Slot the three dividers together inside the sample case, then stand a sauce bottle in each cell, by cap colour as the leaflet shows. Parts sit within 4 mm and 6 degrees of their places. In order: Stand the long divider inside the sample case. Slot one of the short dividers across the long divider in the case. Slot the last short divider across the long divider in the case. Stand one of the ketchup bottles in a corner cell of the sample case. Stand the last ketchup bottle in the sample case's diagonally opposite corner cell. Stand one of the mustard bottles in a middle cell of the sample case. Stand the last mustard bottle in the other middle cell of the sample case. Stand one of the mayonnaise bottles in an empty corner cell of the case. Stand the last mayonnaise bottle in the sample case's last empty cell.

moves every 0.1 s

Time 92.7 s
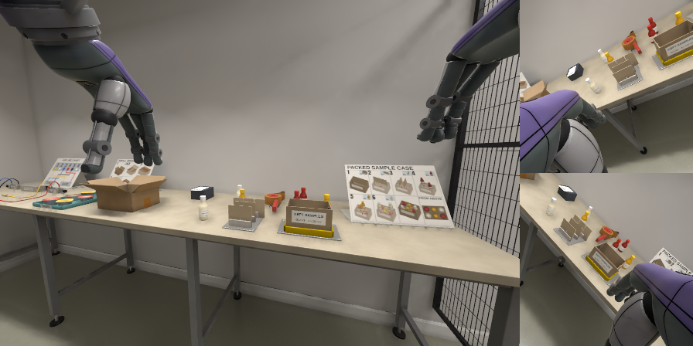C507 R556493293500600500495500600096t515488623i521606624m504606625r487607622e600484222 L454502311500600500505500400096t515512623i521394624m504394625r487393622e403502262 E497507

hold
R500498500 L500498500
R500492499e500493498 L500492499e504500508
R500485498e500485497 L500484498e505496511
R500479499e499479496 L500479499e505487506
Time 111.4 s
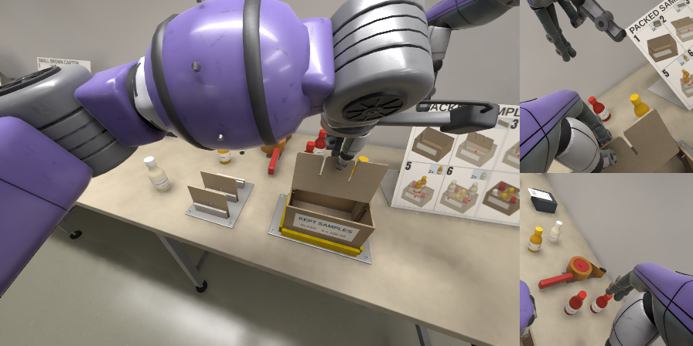C541 R560524334500600500471500596096t515488623i523606624m506606625r490540566e611526277 L539550317509599510462513408000t516457623i521443626m503445625r490459566e450520295 E493541

L500500500500500499500
L500501500502501497500
L500501499505502495500
L499501499506502494500
L499502499505501495500
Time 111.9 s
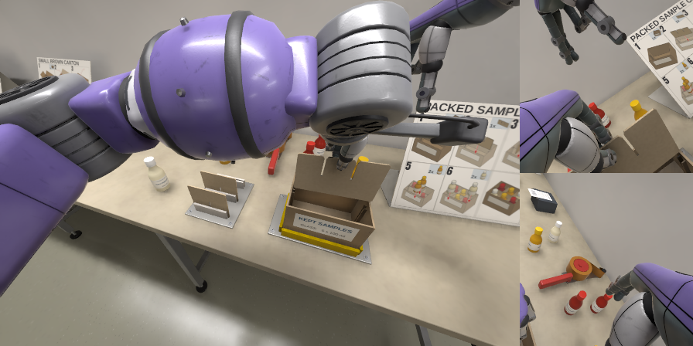C541 R560524334500600500471500596096t515488623i523606624m506606625r490540566e611526277 L539550317516597515461521410000t516457623i521443626m503445625r490459566e447523295 E493541

L500505499502501497500
L500507500
L498507501
L497506501
L498506501
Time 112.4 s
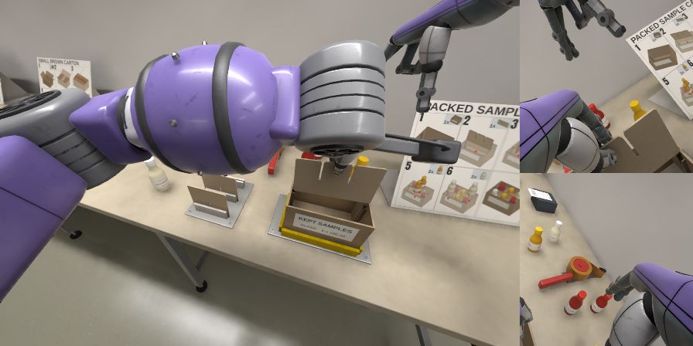C541 R560524334500600500471500596096t515488623i523606624m506606625r490540566e611526277 L538554317519597517461523411000t516457623i521443626m503445625r490459566e445526295 E493541

L500507500501500501500
L503507499501500503500e507495500
L506507498502500506500e511494501
L505504498e509497501
Le503499500
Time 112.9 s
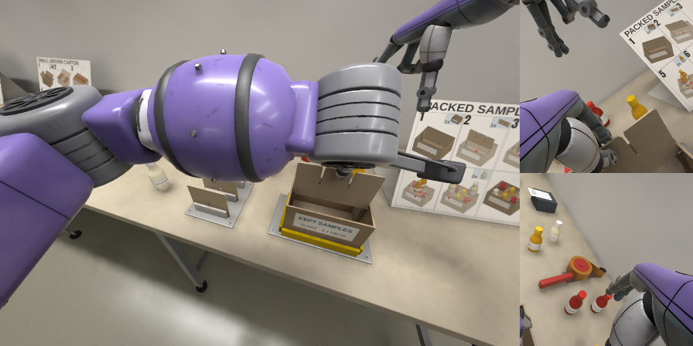C541 R560523333500600500472500596096t515488623i523606624m506606625r490540566e611525277 L540557316514597519459523412000t516457623i521443626m503445625r490459566e448524295 E493541

hold
hold
hold
hold
L500510500
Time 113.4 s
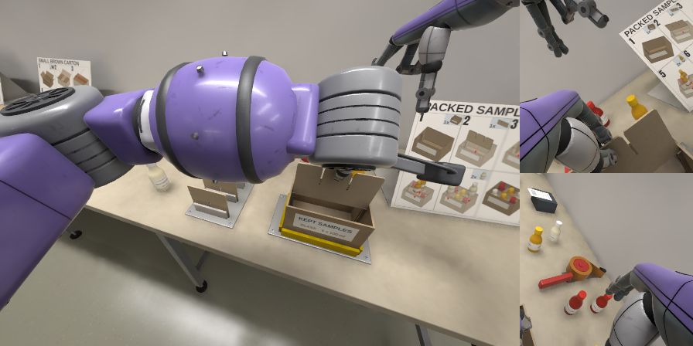C541 R560524334500600500471500596096t515488623i523606624m506606625r490540566e611526277 L540557316514597519459523412000t516457623i521443626m503445625r490459566e448525295 E493541

L500520500
L500529500500501501500
L500535500
L500536500500500500500e499518500
L500532500e498514500
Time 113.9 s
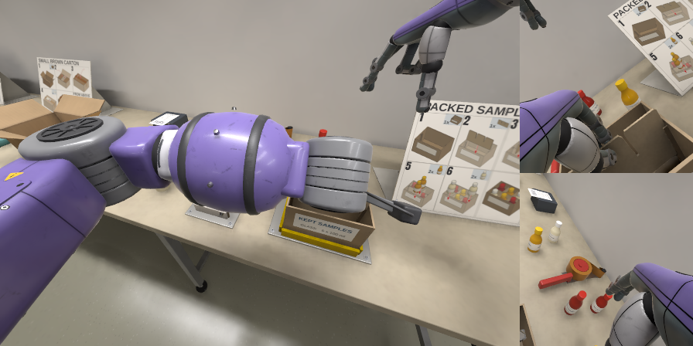C541 R560524334500600500472500596096t515488623i523606624m506606625r490540566e611526277 L540571316513597519459523412000t516457623i521443626m503445625r490459566e448534296 E493541

L500521500e500513499
L500512500e500508499
L500506500
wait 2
L500500500t499500500i500503499m500501500
Lt500501500i500501500m500501500
